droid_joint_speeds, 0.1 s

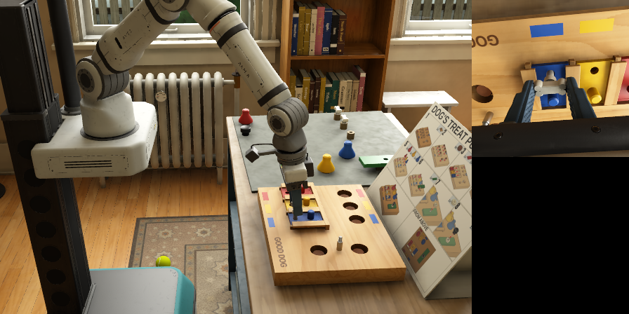R joints 38 45 93 7 38 -45, 529 -356 85, 13 1 -99, -5 100 0, 38. Torso joints 497. Base. Camera 364 -1428 751, 2 89 -45, 100 -2 0

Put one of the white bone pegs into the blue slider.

[0.00, 0.06, 0.02, 0.01, -0.09, -0.02, 0.74, 0.000, 0.000, 0.000, 0.00]
